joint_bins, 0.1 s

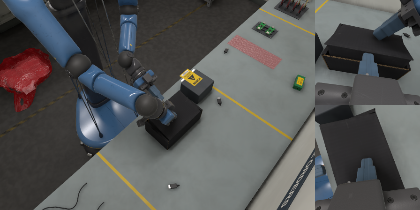R joints -16 30 69 31 -87 -68, 602 48 915, 4 54 -84, 100 -8 0, 0. L joints -39 -12 105 -56 -51 65, 503 64 915, 91 10 -39, 11 -99 0, 0. Torso joints 719. Base. Camera 949 -320 1774, -42 34 -84, 64 77 0

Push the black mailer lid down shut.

128 127 127 128 130 127 0 126 118 140 131 124 107 38 128 128 128 128
